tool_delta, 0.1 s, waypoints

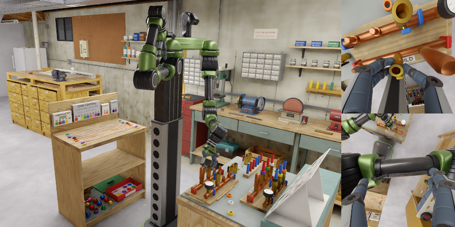R -50 90 1458, 0 100 0, -30 0 -96, 126, tips 0 -75 146, 12 74 147, -12 74 147. L 251 736 1432, 5 100 1, -89 5 -46, 14, tips 0 15 142, 12 -16 145, -12 -16 145. Base. Camera 1733, 1 27 96, 100 -3 0

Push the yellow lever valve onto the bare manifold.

R501502500500500500500 L497499507502498500487t500472484i500524489m500524489 B500501500
